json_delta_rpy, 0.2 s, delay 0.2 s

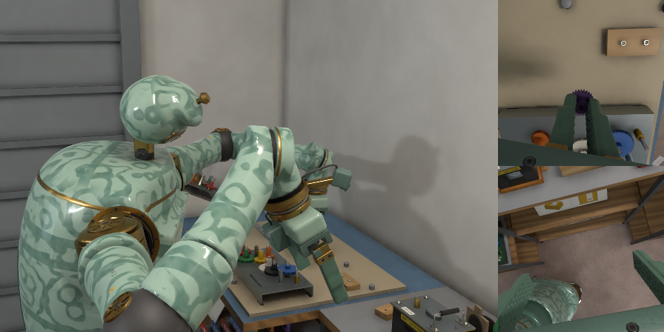R 399 -293 316, 39 14 -91, 34 -94 0, 110. L 472 378 126, 1 1 -100, 9 -100 -1, 13. Base. Camera 292 -1085 680, 0 97 -24, 100 0 0

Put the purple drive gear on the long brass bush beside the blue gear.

{"left": {"position": {"x": -17.2, "y": -38.2, "z": -3.3}, "grip": 0.00}}
